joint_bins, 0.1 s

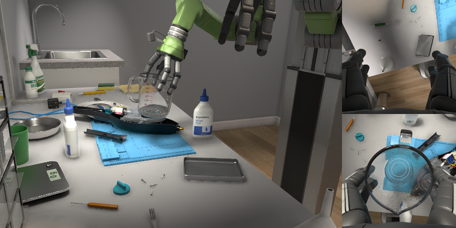R joints -29 5 80 24 136 106 -102, 609 40 218, 40 1 -92, 10 -99 4, 100, tips 18 -58 147, 18 58 146, -18 59 147, -18 -57 146. L joints 28 33 78 12 75 -156 113, 579 420 371, 17 -6 -98, -34 -94 0, 126, tips 18 74 147, 18 -74 147, -18 -74 147, -18 74 147. Torso joints 721. Camera 893 879 403, -35 -89 -30, -93 36 2

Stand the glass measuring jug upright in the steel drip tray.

121 140 121 121 125 135 130 172 128 128 128 128 127 128 128 128 128 128 128 128 128 128 129 128 128 128 128 255 128 128 128 128 128 128 128 128 128 128 128 128 128
